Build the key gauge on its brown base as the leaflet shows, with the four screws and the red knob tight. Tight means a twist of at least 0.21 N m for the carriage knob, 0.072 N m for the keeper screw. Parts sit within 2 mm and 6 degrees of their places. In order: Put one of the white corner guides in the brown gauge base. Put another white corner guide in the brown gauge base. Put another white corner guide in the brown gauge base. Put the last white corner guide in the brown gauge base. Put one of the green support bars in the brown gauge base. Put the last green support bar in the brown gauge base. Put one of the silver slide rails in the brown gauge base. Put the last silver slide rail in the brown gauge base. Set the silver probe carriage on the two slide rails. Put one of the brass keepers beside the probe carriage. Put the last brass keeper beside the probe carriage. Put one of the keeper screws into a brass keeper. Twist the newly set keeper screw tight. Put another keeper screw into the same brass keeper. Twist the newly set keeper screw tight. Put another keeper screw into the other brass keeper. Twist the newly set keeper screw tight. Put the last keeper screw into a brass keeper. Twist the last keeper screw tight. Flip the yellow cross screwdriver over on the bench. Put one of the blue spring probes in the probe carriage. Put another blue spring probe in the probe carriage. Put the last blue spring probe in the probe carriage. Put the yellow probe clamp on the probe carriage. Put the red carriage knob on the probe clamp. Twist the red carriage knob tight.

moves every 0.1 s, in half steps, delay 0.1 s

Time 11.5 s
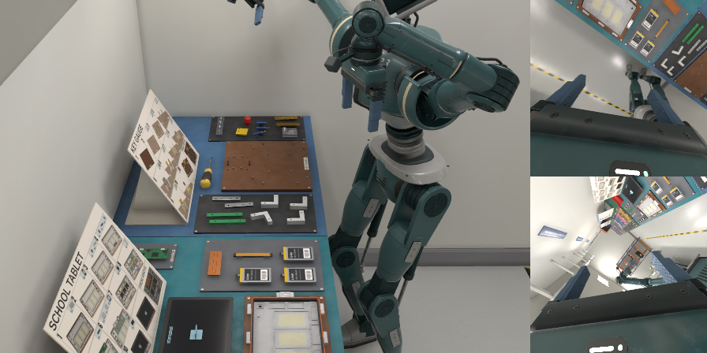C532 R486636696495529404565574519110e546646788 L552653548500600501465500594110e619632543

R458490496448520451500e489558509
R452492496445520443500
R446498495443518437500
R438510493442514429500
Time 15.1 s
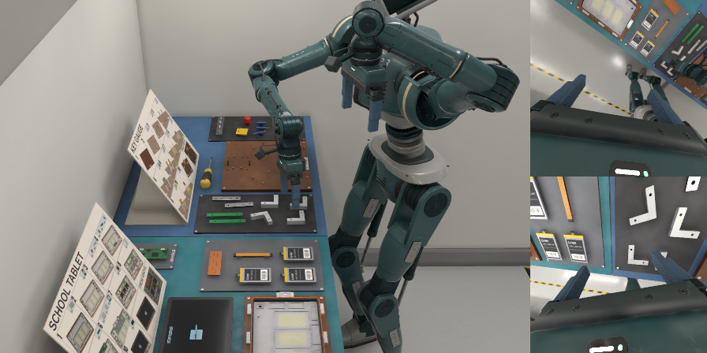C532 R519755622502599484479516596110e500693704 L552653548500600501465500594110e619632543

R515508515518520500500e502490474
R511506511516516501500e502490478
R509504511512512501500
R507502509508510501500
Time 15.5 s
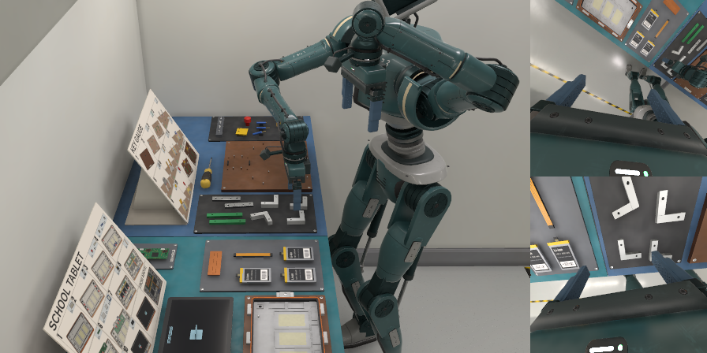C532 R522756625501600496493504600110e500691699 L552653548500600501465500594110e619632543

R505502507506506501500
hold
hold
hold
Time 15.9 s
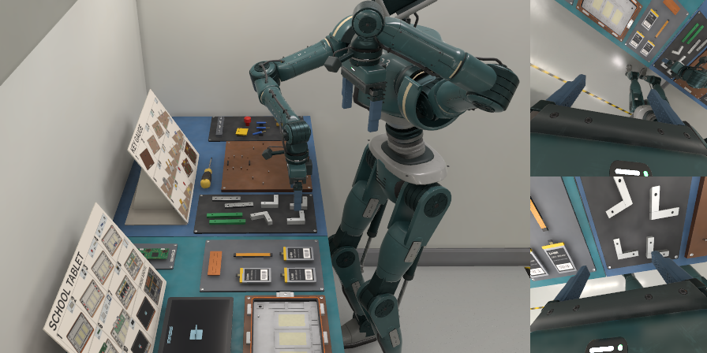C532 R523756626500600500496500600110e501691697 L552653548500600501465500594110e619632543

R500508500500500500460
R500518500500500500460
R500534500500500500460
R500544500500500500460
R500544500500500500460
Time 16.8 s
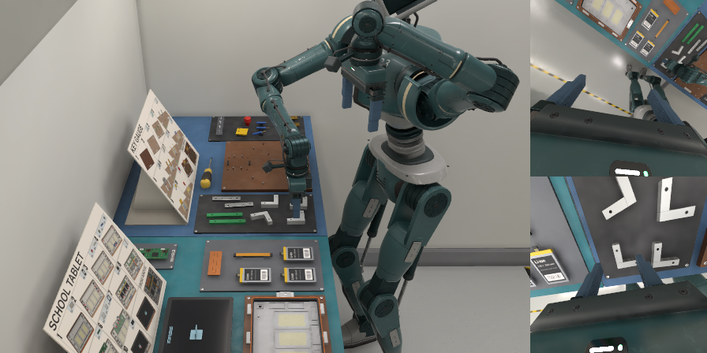C532 R523768626499600500497500600054e503695696 L552653548500600501465500594110e619632543

R500502500
hold
hold
hold
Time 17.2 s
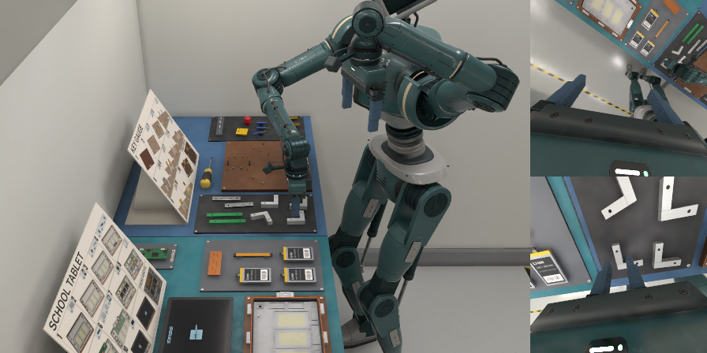C532 R523769626500600500497500600026e503696696 L552653548500600501465500594110e619632543

R500508500
R500518500
R500530498498502500500
R500536498
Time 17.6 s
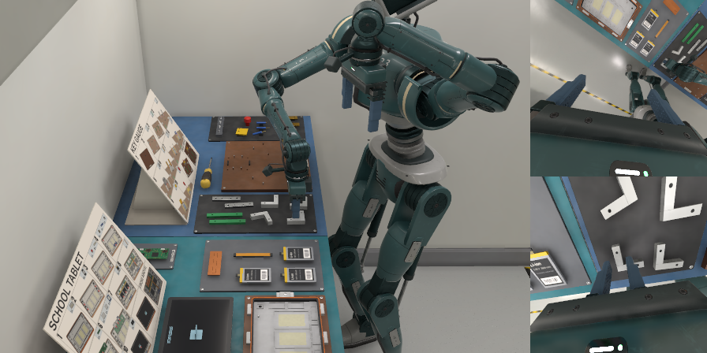C532 R523772626500600500497500600026e503697696 L552653548500600501465500594110e619632543

R500532500
R500524500
R500514500
R500510500
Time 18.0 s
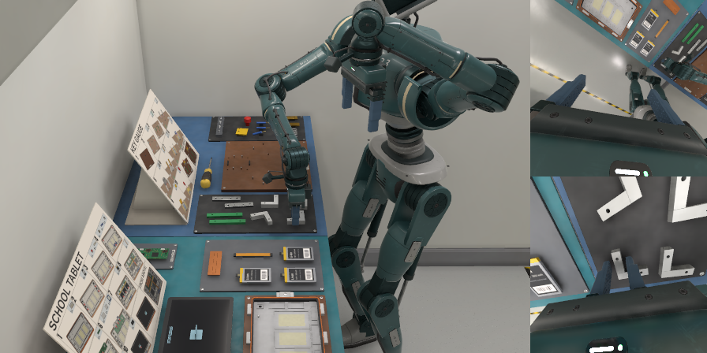C532 R523778626500600499498501600026e505701696 L552653548500600501465500594110e619632543

hold
hold
R500498498500500500474
hold
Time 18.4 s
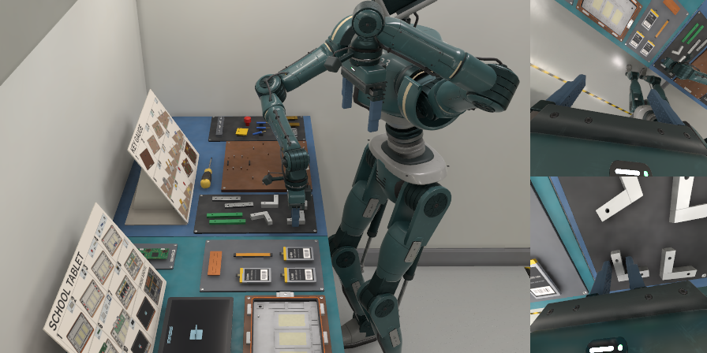C532 R523779626500600499498501600026e505701696 L552653548500600501465500594110e619632543

R500500500
hold
hold
hold
R500488500
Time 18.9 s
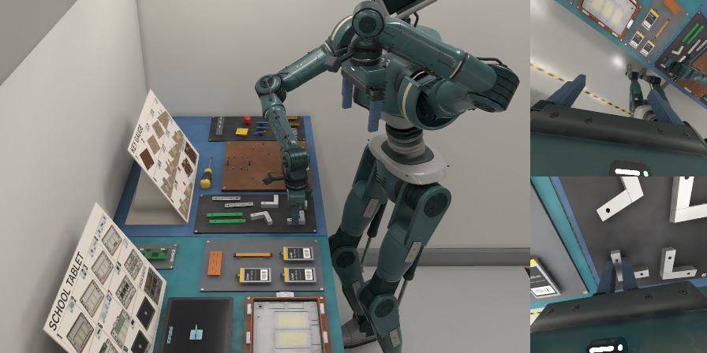C532 R523778626500600500498500600013e505701696 L552653548500600501465500594110e619632543

R500474502
R501454512
R503444528
R507458559e475472552
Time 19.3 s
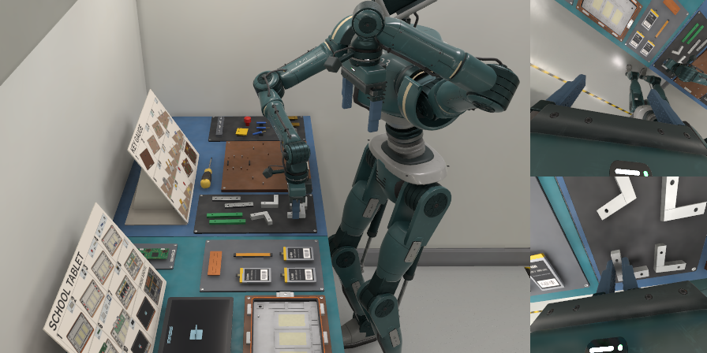C532 R523771628500600499498501600013e504699697 L552653548500600501465499594110e619632543

R510482589e477480574
R513498606
R513500608502502500500
R513502606
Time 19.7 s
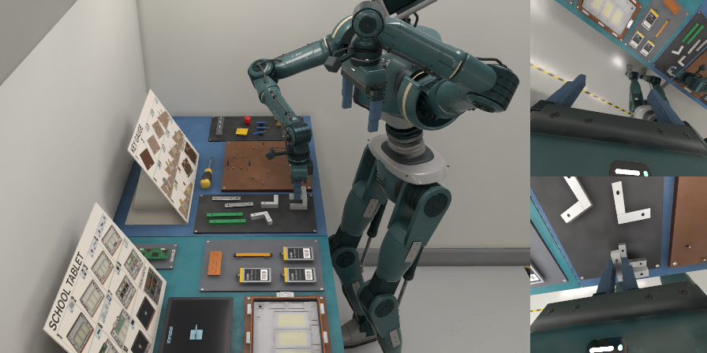C532 R525767646500600499498501600013e499695712 L552653548500600501465499594110e619632543

R513502608
R513502604e508484595
R513504600e514484592
R509512577e516490572
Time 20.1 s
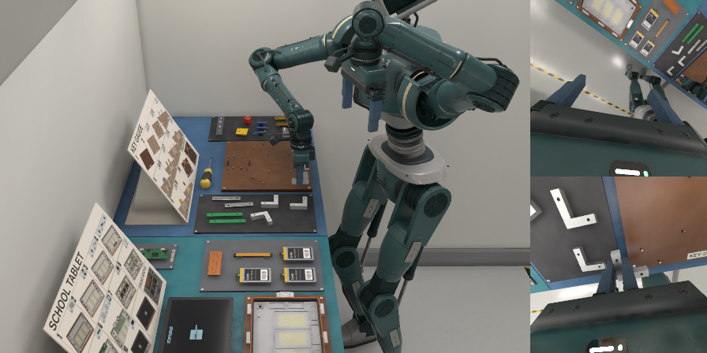C532 R528768669499600499499501600013e500693733 L552653548500600501465499594110e619632543

R508520551
R504522524
R501516506
R498510500
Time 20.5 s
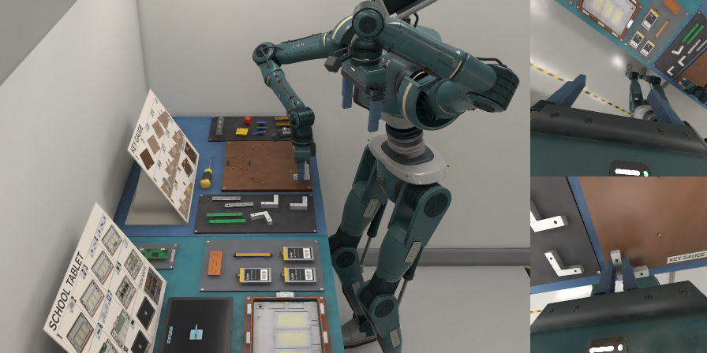C532 R529771678500600500499500600013e503692744 L552653548500600501465499594110e619632543

hold
hold
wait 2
R504506500500502500500
R506510501500504500500
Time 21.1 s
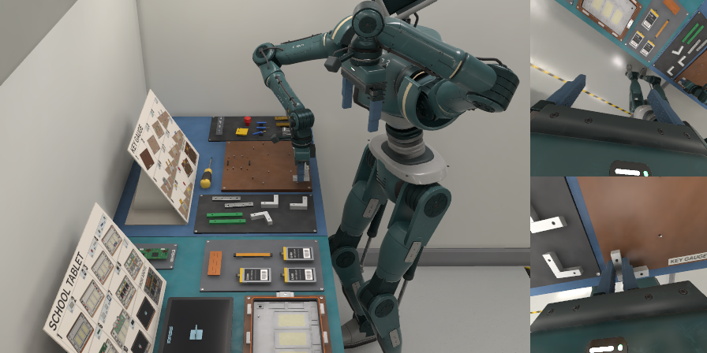C532 R529772678500600500499500600013e503693744 L552653548500600501465500594110e619632543

R504514500
R500514498
R500516498
R500516500
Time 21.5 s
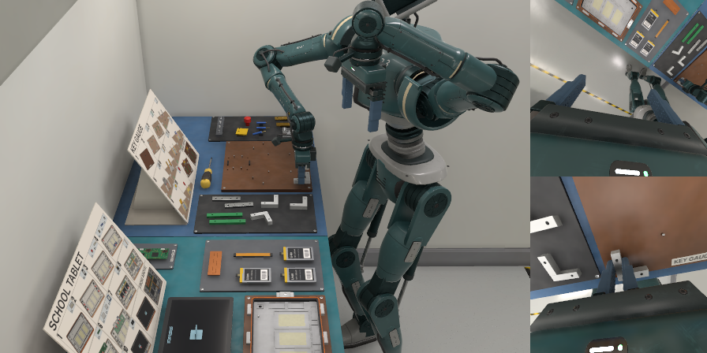C532 R530775678500600500501500600013e503695743 L552653548500600501465500594110e619632543

R500510500
hold
hold
R500504500500500500513
hold
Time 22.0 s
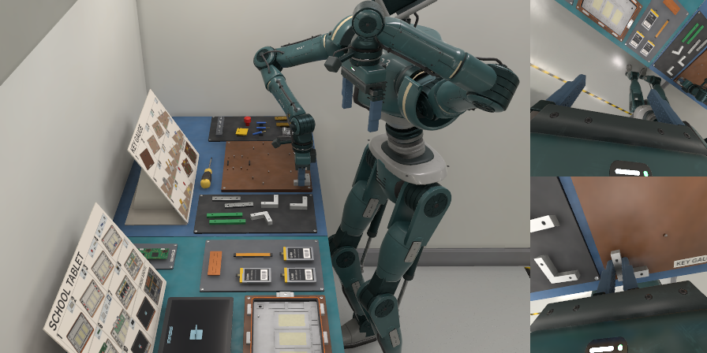C532 R530777678500600500501500600013e504696743 L552653548500600501465500594110e619632543

hold
hold
hold
hold
R500488500
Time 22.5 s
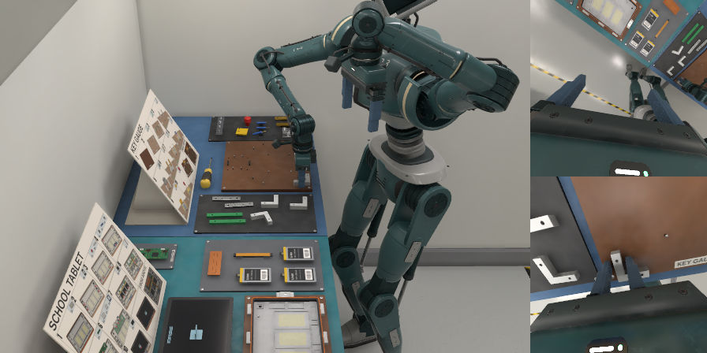C532 R530777678500600500501500600026e504696743 L552653548500600501465500594110e619632543

R498474500
R491456491
R482446480e487470491
R462462456500502500500e481474468
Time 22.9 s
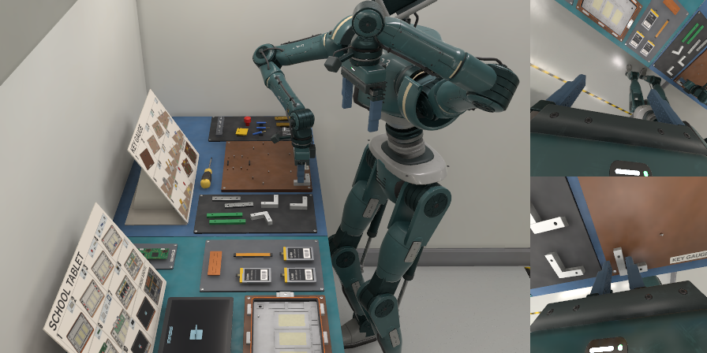C532 R529770677500600500501500600026e503694743 L552653548500600501465500594110e619632543

R442484435e481484448
R430496424
R429498421
R432500426500502500500
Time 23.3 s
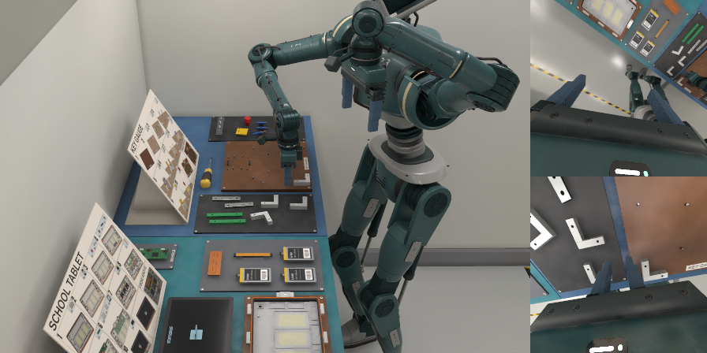C532 R516767663500600500502500600026e499690734 L552653548500600501465500594110e619632543

R434502428
R449510443
R467516463
R483518482
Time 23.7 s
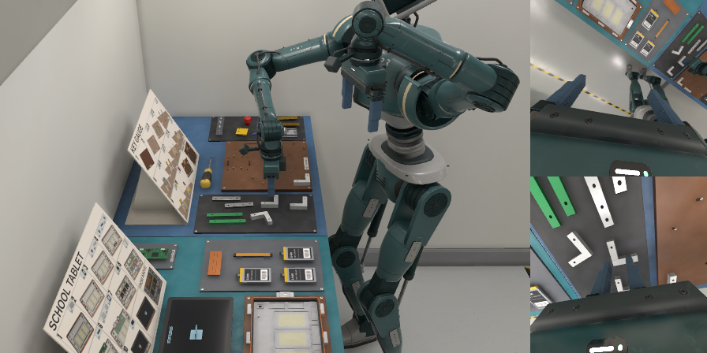C532 R504768650500600500502500600026e498691722 L552653548500600501465500594110e619632543

R495516493e501504492
R500510500e498498498
hold
hold
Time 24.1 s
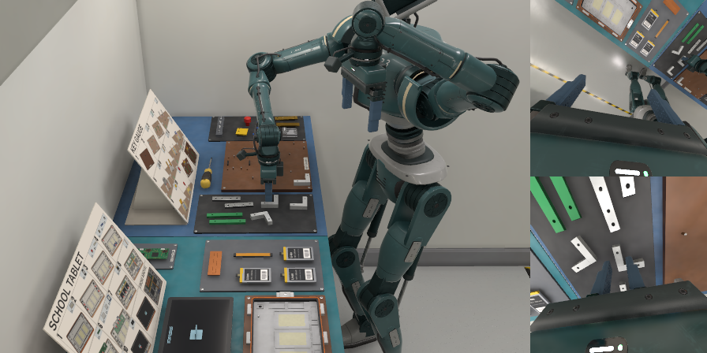C532 R503771648500600500502500600026e498692719 L552653548500600501465500594110e619632543

hold
hold
R500514500
R500526500500502500500
R502532500
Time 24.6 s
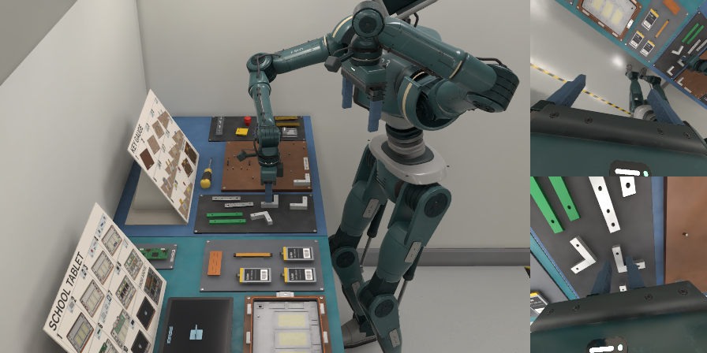C532 R503772648500600500503500600026e498692719 L552653548500600501465500594110e619632543

R502532500
R500524500
R500512500
R500504500
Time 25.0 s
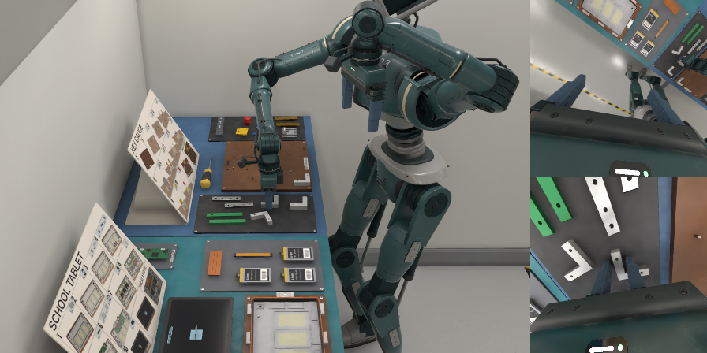C532 R503778648500600500503500600026e499696718 L552653548500600501465500594110e619632543

hold
R500500502500500500474
hold
hold
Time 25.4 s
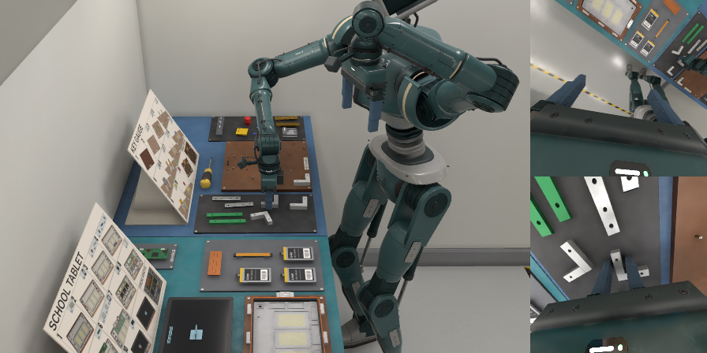C532 R503778648500600500503500600020e499696718 L552653548500600501465500594110e619632543

hold
hold
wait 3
R500488500
R500472500
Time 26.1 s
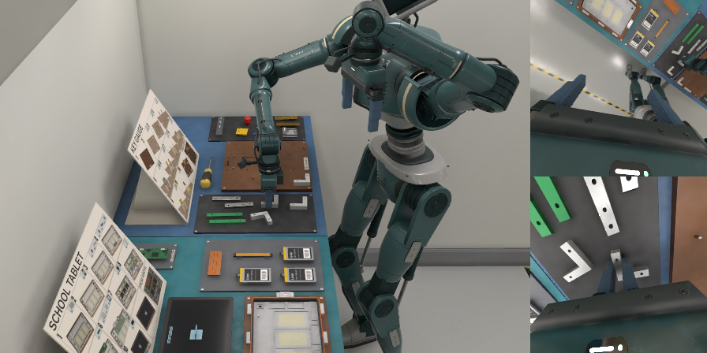C532 R503778648500600500503500600013e499696718 L552653548500600501465500594110e619632543

R501452510500496500500
R506440525500490500500
R513454557500474500500e493462556
R522480588500456498500e501466580
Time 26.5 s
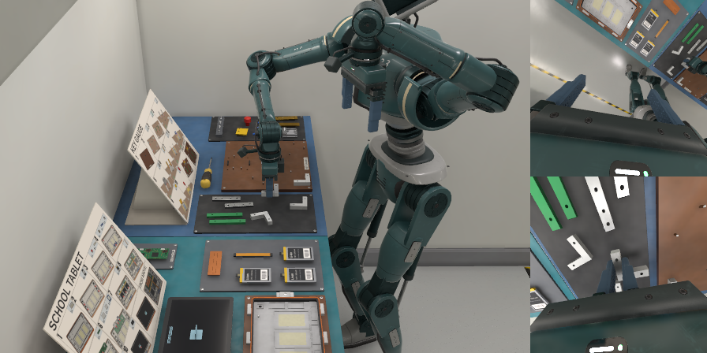C532 R504768652500600499498501600013e498691722 L552653548500600501465499594110e619632543

R525496605502448498500
R527500607502448500500
R529502605500450500500
R531502603500450500500
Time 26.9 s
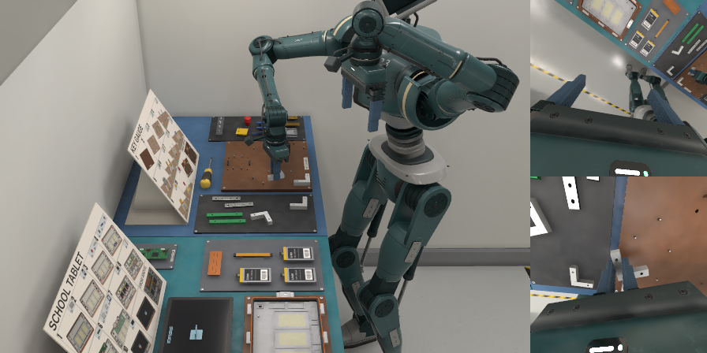C532 R509767674500600500462500592013e500685741 L552653548500600501465499594110e619632543

R531500603502450500500
R533500601502450500500e546472590
R535500602500450500500e556470587
R537500602500450500500e570474591
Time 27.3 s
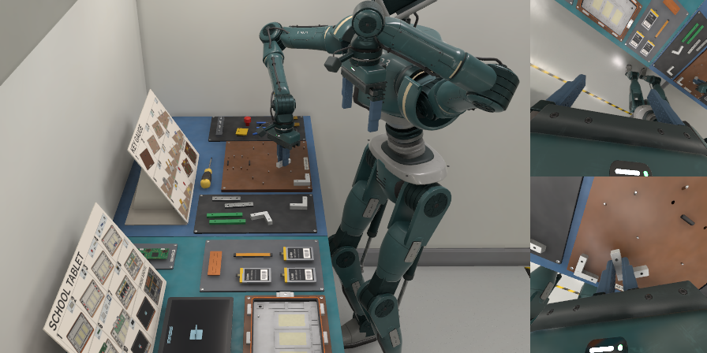C532 R516767695500600499431500572013e509681761 L552653548500600501465499594110e619632543

R539500602502448500500e584480592
R541500600502450498500e602488589
R545500600502450498500
R545500600500448500500
